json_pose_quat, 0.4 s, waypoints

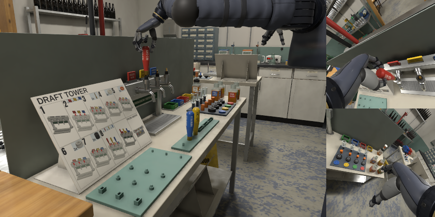R 419 -379 1226, 0 0 -100, 100 0 0, 96, tips 15 -12 123, 21 106 124, 4 106 125, -13 107 122, -28 104 102. L 616 386 1201, 1 -1 -100, -69 -72 -1, 30, tips 15 -24 124, 24 -69 125, 6 -69 125, -10 -41 66, -21 -39 60. Base. Camera -282 1060 1233, 73 -63 -26, -65 -76 0
{"right": {"position": [0.419, -0.379, 1.226], "rotation": [0.000, 0.707, 0.707, 0.000], "gripper": 0.096, "thumb": [0.015, -0.012, 0.123], "index": [0.021, 0.106, 0.124], "middle": [0.004, 0.106, 0.125], "ring": [-0.013, 0.107, 0.122], "little": [-0.028, 0.104, 0.102]}, "left": {"position": [0.616, 0.386, 1.201], "rotation": [0.000, 0.928, -0.371, 0.007], "gripper": 0.030, "thumb": [0.015, -0.024, 0.124], "index": [0.024, -0.069, 0.125], "middle": [0.006, -0.069, 0.125], "ring": [-0.010, -0.041, 0.066], "little": [-0.021, -0.039, 0.060]}, "base": [0.000, 0.000, 0.000]}

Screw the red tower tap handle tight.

{"right": {"position": [0.420, -0.379, 1.226]}, "left": {"position": [0.616, 0.385, 1.201], "rotation": [-0.001, 0.975, -0.221, 0.003], "gripper": 0.013, "thumb": [0.016, -0.028, 0.124], "index": [0.024, -0.066, 0.125], "middle": [0.007, -0.065, 0.125], "ring": [-0.010, -0.041, 0.065]}}
